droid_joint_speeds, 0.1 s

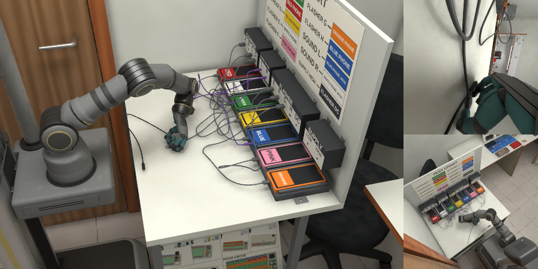R joints -1 58 37 87 131 -106 -66, 370 81 802, -69 -19 -70, 26 -97 0, 15, tips 14 20 90, 14 59 91, 5 37 63. Torso joints 485. Base. Camera 256 -980 1760, 16 74 -65, 98 -22 -1

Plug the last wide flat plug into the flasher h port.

[-0.02, 0.02, 0.00, -0.05, 0.00, -0.02, -0.01, 0.81, 0.000, 0.000, 0.000, 0.000, 0.000, 0.000, 0.000, 0.000, 0.000, 0.000, 0.000, 0.000, 0.00]
